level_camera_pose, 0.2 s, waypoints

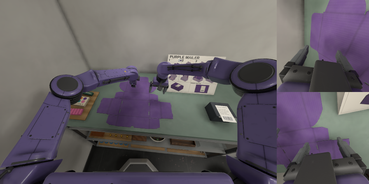R 139 516 463, -6 100 8, 99 7 -9, 94. L -31 521 587, 6 81 59, -8 59 -80, 94. Base. Head 0 49. Camera 1456, 0 75 66, 100 0 0
R535629366494600508599507491094 L492630397506581559492559420094 B500500500 E500500

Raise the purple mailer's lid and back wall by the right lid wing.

R534629366494600508599507490094 L492631397506581559492559420094 B500500501
